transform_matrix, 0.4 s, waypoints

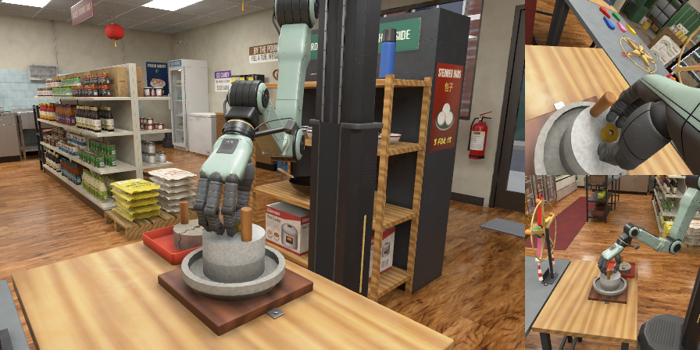R 454 387 137, 0 0 -100, 74 67 0, 38, tips 20 28 148, 27 84 150, 5 86 150, -16 87 146. Camera 712 1005 371, -45 -87 -21, -89 46 0
matrix: -0.675 0.738 0.001 0.454 0.738 0.675 0.000 0.387 0.000 0.001 -1.000 0.137; gripper: 0.038; thumb: 0.020 0.028 0.148; index: 0.027 0.084 0.150; middle: 0.005 0.086 0.150; ring: -0.016 0.087 0.146

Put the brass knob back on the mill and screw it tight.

matrix: -0.675 0.738 0.001 0.455 0.738 0.675 0.000 0.387 0.000 0.001 -1.000 0.136; gripper: 0.029; thumb: 0.020 0.031 0.149; index: 0.027 0.079 0.150; middle: 0.005 0.080 0.150; ring: -0.016 0.079 0.146
